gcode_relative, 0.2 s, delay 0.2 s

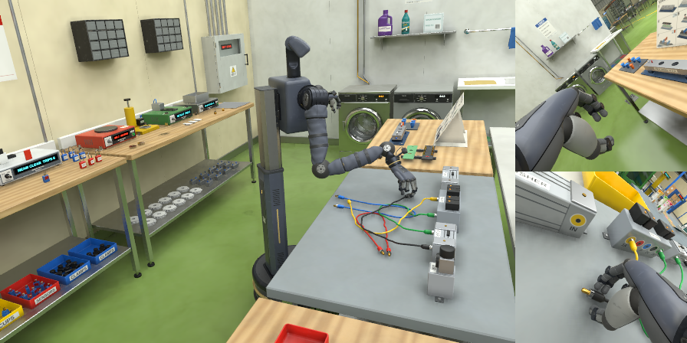R 364 -543 18, 1 -1 -100, 29 -96 1, 27, tips 15 26 124, 24 68 125, 7 68 125, -10 40 66, -21 39 59. L 489 408 244, 32 14 -94, -81 -47 -35, 33, tips 15 -23 124, 23 -71 125, 6 -70 126, -10 -40 66, -21 -39 59. Base. Camera -712 -2030 778, 24 91 -33, 96 -28 -8

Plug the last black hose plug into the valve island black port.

T1 G91 G1 X0.0 Y0.0 Z0.0 A0.0 B0.0 C0.0 S26.2
T1 M100 (thumb) -0.2 2.2 0.6
T1 M100 (index) 0.0 -1.5 0.0
T1 M100 (middle) 0.0 -1.6 0.0
T2 G91 G1 X0.0 Y0.0 Z0.0 A0.0 B0.0 C0.0 S32.4
